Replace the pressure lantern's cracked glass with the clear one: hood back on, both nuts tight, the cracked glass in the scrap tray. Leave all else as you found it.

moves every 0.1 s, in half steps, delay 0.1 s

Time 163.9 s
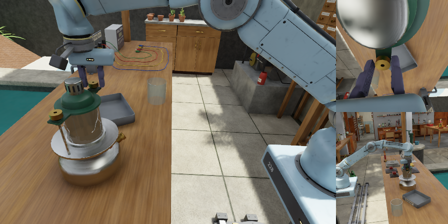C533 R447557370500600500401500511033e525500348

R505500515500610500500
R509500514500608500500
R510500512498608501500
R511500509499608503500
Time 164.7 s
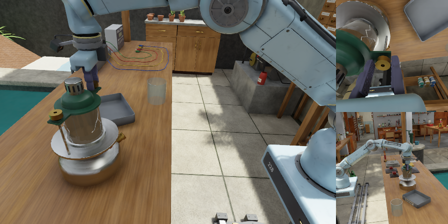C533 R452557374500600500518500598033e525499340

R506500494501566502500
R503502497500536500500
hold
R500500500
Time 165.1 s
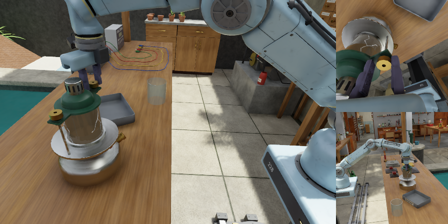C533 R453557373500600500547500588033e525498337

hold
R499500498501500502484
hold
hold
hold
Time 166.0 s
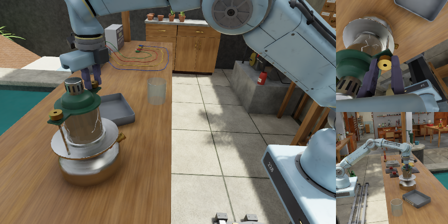C533 R452557372500600500547500588023e525498337

R494500502500448500500
R492500502500422500500
R490500501502400499500
R489500499502390499500
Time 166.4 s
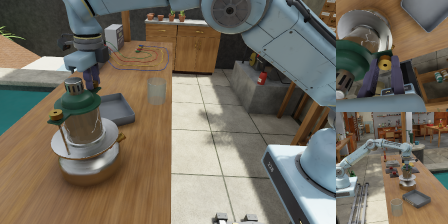C533 R451557373500600500503500600023e525498341

R489500497502392499500
R491500497502390499500
R492500494502388499500
R493500492502392499500
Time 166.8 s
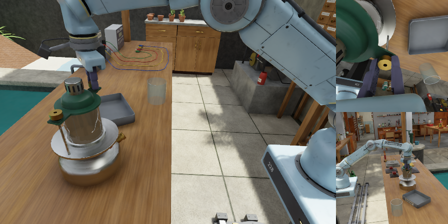C533 R449557372500600499428500569023e526499346

R495500491502392499500
R497500490502388499500
R501500489502390499500
R503500491502392499500
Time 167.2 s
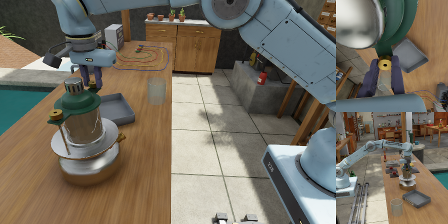C533 R448557370500600500400500495023e526498349

R503500491502390499500
R506500492502390499500
R508500493502388499500
R509500495502390499500
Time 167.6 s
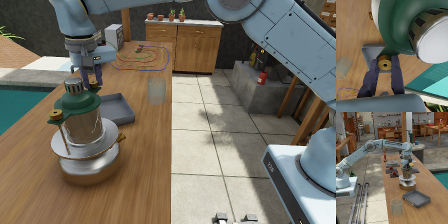C533 R449557368500600500429500430023e528497351

R510500499502390499500
R511500501502392499500e514490525
R511500503502390499500
R510500505502390499500
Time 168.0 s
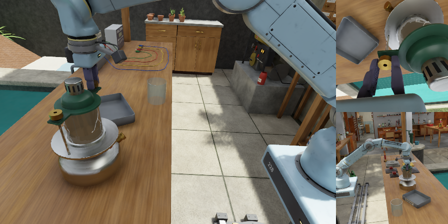C533 R451557367500600500514500401023e531494356

R508500506500392500500
R509500508500394500500
R507500508503396501500
R506500511500396500500
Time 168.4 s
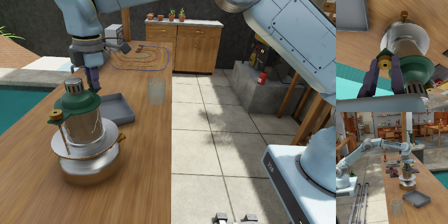C533 R453557368500600500581500441023e533493361

R503500510500406500500
R502500508500426500500
R502500506500456500500
R501500502500482500500
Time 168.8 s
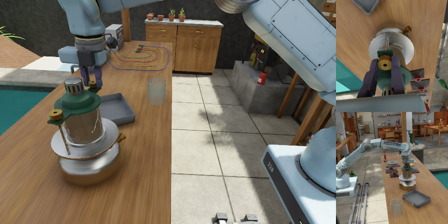C533 R454557370500600500600500500023e534494364

hold
hold
R501500502500500500510
hold
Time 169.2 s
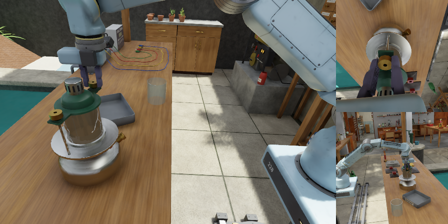C533 R454557370500600500600500504023e534494364

R500500500
hold
R501500497500508500500
R505500496500530500500
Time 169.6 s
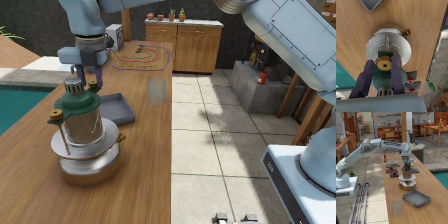C533 R454557370500600500600500503033e534494364

R506500492500556500500
R503500489500580500500
R496500487500596500500
R492498488500604500500
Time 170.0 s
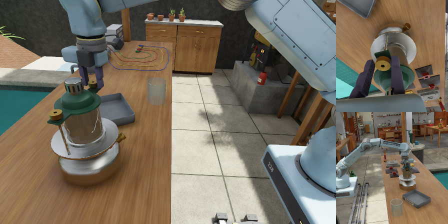C533 R455557368500600500590500457033e534492360

R490500488500608500500
R487500492500608500500e488508481
R486500494500608500500e486512483
R485500499500608500500
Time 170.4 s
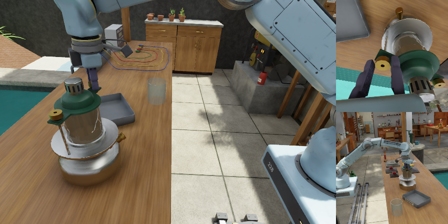C533 R453557366500600500541500409033e532493357

R485500499500610500500
R484502503500612500500
R485502507500614500500
R488500510500612500500
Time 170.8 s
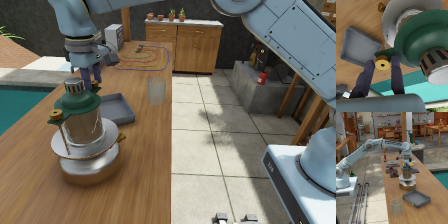C533 R449557366500600500451500413033e528497351

R491500511500612500500
R492500515500612500500
R494500514499614503500
R499500515499612503500
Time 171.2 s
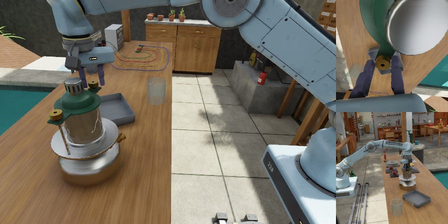C533 R447557369500600500402500479033e525500349

R503500516500612500500
R505500515500610500500
R509500514498610501500
R512500511498608501500
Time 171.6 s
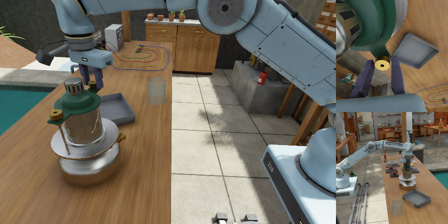C533 R448557372500600500419500559033e525500346

R511500509500606500500
R512500505500608500500
R515498501501608502500
R514500498501596502500
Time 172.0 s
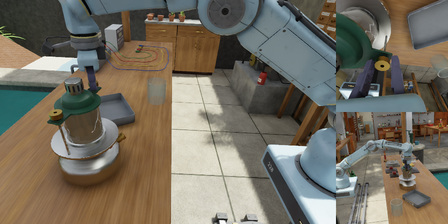C533 R450557374500600500487500599033e525499341

R509500495500576500500
R505502496500550500500
R502502499500522500500
hold
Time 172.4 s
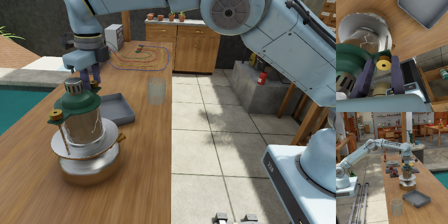C533 R452557373500600500536500593033e525499338

R500500500500500500500
R500500500
hold
R500500500500500500484
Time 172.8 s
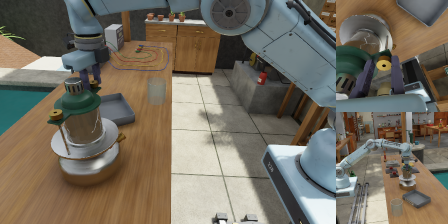C533 R452557373500600500536500593033e525499338

R500500500
hold
hold
hold
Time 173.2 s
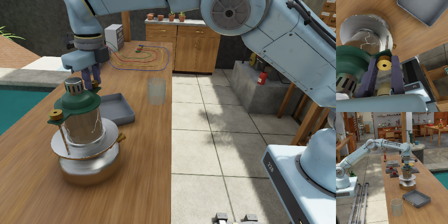C533 R452557373500600500536500593025e525499338

hold
R499500503500486500490
R496500501500462500500
R494500500500434500500
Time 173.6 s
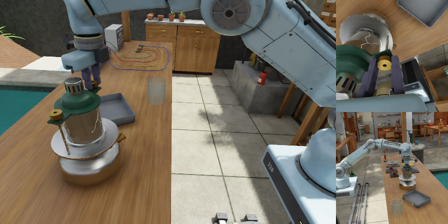C533 R452557373500600500529500596025e525499339

R491500499500408500500
R491500497500394500500
R490500495502388499500
R492500494502388499500
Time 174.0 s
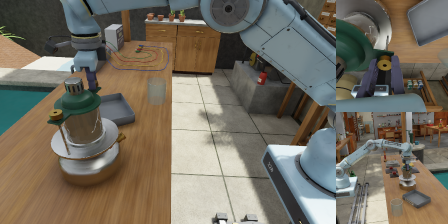C533 R450557373500600500471500596024e525499342

R493500492502388499500
R495500491502388499500
R497500490502390499500
R499500490502388499500e507494521
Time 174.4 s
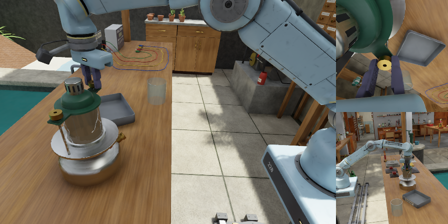C533 R448557371500600500405500532024e526499347

R503500491502390499500
R505500490502388499500
R506500492502390499500
R508500493502390499500
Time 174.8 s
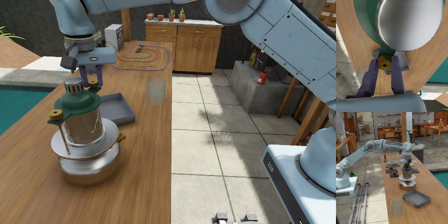C533 R448557368500600500412500452024e528497351

R509500495502390499500
R510500497502388499500
R511500501502388499500
R511500503502392499500
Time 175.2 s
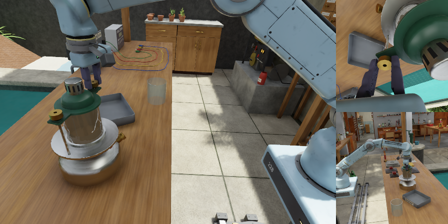C533 R450557367500600499477499403024e530495354

R510500505502392499500
R510500505502394499500
R509500508502396499500
R507500508503396501500
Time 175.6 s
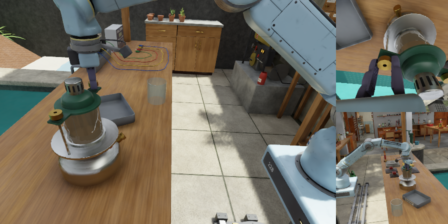C533 R453556367500600499555499416024e533493359

R506500511503394501500
R504500511500400500500
R502500508500416500500
R500498506500442500500
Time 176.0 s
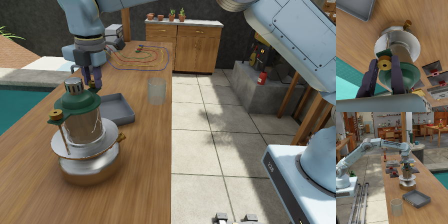C533 R454556369500600500597500477024e534493363

R499494503500470500500
R500492500
hold
R500498500500500500500
